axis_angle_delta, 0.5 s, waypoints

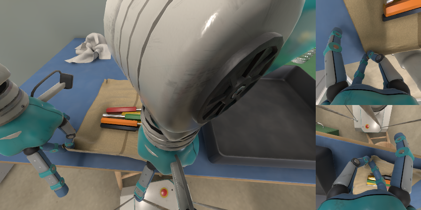R 215 -35 29, 0 0 -100, 69 72 0, 0, tips 0 -5 124, 75 0 122, 0 9 124, -75 0 122. L 266 167 29, -1 -1 -100, 28 -96 0, 0, tips 0 6 126, 76 0 122, 0 -7 128, -84 0 118. Base. Head -9 52. Camera 151 -11 277, 61 -9 -79, -15 -99 0

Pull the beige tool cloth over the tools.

right position: 5.0 -1.3 4.4; rotation: 0.06 0.04 1.00 5.0; gripper: 0.0; thumb: 0.0 1.6 -1.1; index: 0.0 0.0 0.0; middle: 0.0 -2.3 -1.5; ring: 0.0 0.0 0.0
left position: 4.5 -0.7 3.7; rotation: 0.13 -0.08 -0.99 1.9; thumb: 0.0 -2.1 -1.3; index: 0.0 0.0 0.0; middle: 0.0 2.9 -1.8; ring: 0.0 0.0 0.0
base: 0.0 0.0 0.0
